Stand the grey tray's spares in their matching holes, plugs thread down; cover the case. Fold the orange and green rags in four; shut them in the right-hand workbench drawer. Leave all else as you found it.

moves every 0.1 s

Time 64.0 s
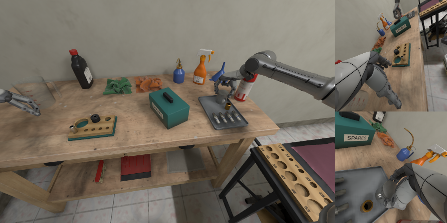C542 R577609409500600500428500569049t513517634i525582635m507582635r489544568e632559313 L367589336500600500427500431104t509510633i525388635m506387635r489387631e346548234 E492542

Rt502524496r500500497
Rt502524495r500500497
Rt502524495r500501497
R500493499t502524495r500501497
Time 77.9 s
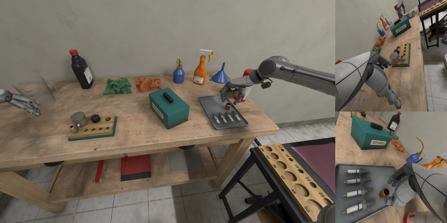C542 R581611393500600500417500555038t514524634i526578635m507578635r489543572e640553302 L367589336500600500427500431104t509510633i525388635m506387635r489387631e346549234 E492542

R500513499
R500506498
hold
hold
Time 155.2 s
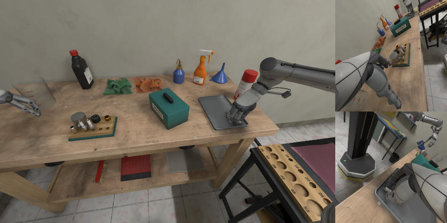C542 R586619368500600500410500457015t516535634i525566635m507567636r489544571e638548304 L367589336500600500427500431104t509510633i525388635m506387635r489387631e346549234 E492542

hold
hold
hold
Rt501504500i500497500m500497500
Rt501505500i500496500m500495500
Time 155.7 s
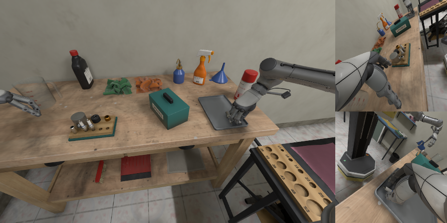C542 R586620368499600500410499457012t516536634i525565635m507564635r489544571e638548305 L367589336500600500427500431104t509510633i525388635m506387635r489387631e346549235 E492542

Rt501505500i500496500
Rt500499500i500495500m501500500
Rt500504499i500499500m500498499
Rt501511496i499496498m500495497r500500498
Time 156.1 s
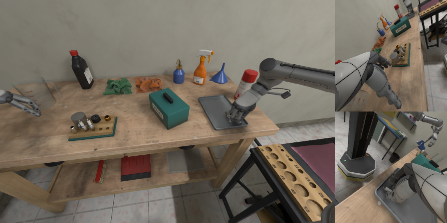C542 R586620368500600500410500457009t516537635i526562636m507563635r489544571e638548305 L367589336500600500427500431104t509510633i525388635m506387635r489387631e346549234 E492542

Rt502519493i499495497m499492496r500500497
Rt502518494i499493497m499492496r500500497
Rt501516494r500500497
Rt501515495r500500497
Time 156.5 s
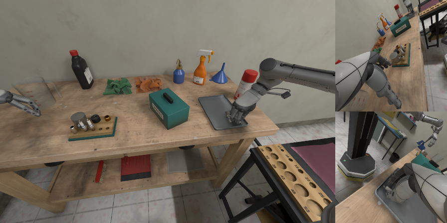C542 R586620368500600500410500457007t517540634i526563635m507562635r489544567e638548305 L367589336500600500427500431104t509510633i525388635m506387635r489387631e346549234 E492542

Rt501516495r500500497
Rt501516495r500500497
Rt501516495r500501497
Rt501516494r500501497
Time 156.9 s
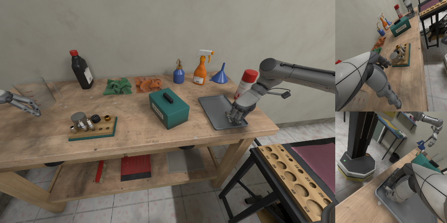C542 R586620368500600500409500457007t517540634i526563635m506562635r489544563e638548305 L367589336500600500427500431104t509510633i525388635m506387635r489387631e346549234 E492542

R500497499t501516494r500501497
R500495499t501516494
R501494499t501516494r500501498e498496503
R501493499t501515495r499502499
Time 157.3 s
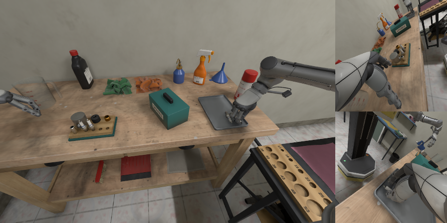C542 R586618368500600500410500457007t517540634i526563635m506562635r489545561e638547304 L367589336500600500427500431104t509510633i525388635m506387635r489387631e346549234 E492542

R500492499t501515495
R500491499t501516495
R501491499t501516495
R501493498t501516494
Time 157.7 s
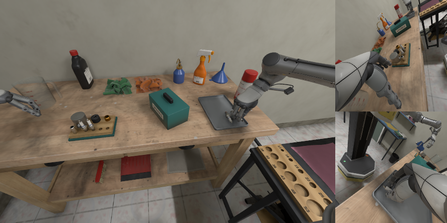C542 R586615368500600500409500457007t517540634i526563635m506562635r488547560e638545304 L367589336500600500427500431104t509510633i525388635m506387635r489387631e346549234 E492542

Rt501516494
Rt501516494
Rt501516495
Rt501516495
R500495499t501516494
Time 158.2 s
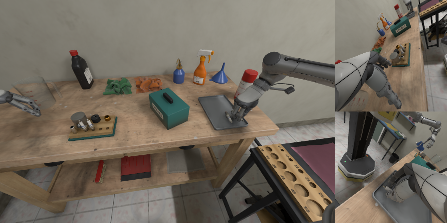C542 R586614368500600500409500457007t517539634i526563635m506562635r488547560e638545304 L367589336500600500427500431104t509510633i525388635m506387635r489387631e346549234 E492542

R500489499t501516494
R498482500500501500500t501516494
R495476501500503500500t501516494
R487472503500508500500t501516494
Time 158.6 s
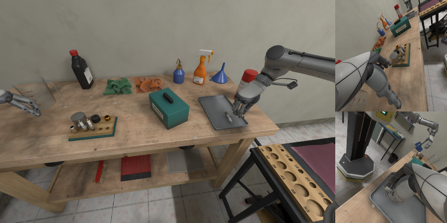C542 R585608369500600500409500459007t517540634i526563635m506562635r488547560e638543303 L367589336500600500427500431104t509510633i525388635m506387635r489387631e346549234 E492542

R477472506500514500500t501516494
R471474508500517500500t501516494
R469476509500518500500t501516494e495490505
R468478509500518501500t501516494e495489504
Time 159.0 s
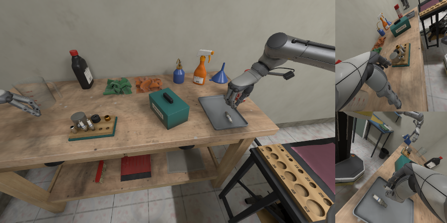C542 R573597372500600500402500482007t517540634i526563635m506562635r488547560e637539304 L367589336500600500427500431104t509510633i525388635m506387635r489387631e346549234 E492542

R469480508501518501500t501516494
R469480508501518501500t501516494
R469480508501519500500t501516494
R468480508500519501500t501516494
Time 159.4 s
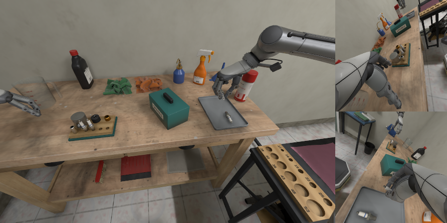C542 R560588376500600500400500509007t517540634i526563635m506562635r488547560e635534306 L367589336500600500427500431104t509510633i525388635m506387635r489387631e346549234 E492542

R467481508499518502500t501516494
R465483507499518502500t501516494
R463485505498518503500t501516494m500493497
R462488502496517504500t501516494e485491515
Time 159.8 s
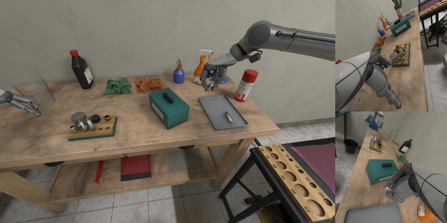C542 R544581379497600497407499536007t517540634i526563635m507562635r488547560e631532311 L367589336500600500427500431104t509510633i525388635m506387635r489387631e346549234 E492542

R460490500495516505500t501516494i498492497e484493516
R459492499495516506500t501516494e484498517
R458494498494516507500t501516494e484500517
R458496497493515508500t501516494i499493498e483500517
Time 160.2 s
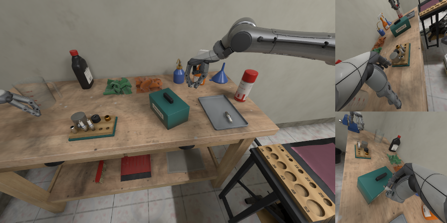C542 R526577379488599489418496558007t517539634i525562635m507562635r488547560e624530318 L367589336500600500427500431104t509510633i525388635m506387635r489387631e346549234 E492542

R459496497493515508500t501516494e482501517
R459495497493515508500t501516494e481501517
R458496496493515508500t500516494e479502518
R458496496493515508500t500516494e477504519
